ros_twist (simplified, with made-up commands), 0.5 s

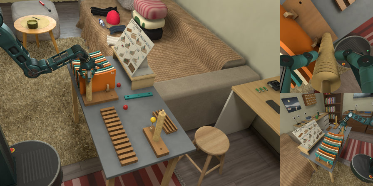R 527 54 987, 0 2 -100, -92 -39 -1, 37, tips 0 -27 152, 24 14 152, -22 13 152. Base. Camera 237 -1200 2014, 36 66 -66, 91 -39 11

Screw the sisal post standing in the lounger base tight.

twist: {linear: {x: 0.001, y: 0.000, z: 0.000}, angular: {x: -0.01, y: -0.02, z: 1.81}}
gripper: {position: 0.037}
thumb: {thumb_x: 0.000, thumb_y: -0.001, thumb_z: 0.001}
index: {index_x: 0.001, index_y: 0.001, index_z: 0.001}
middle: {middle_x: -0.002, middle_y: 0.000, middle_z: 0.003}
cmd_vel: {linear: {x: 0.000, y: 0.000}, angular: {z: 0.000}}
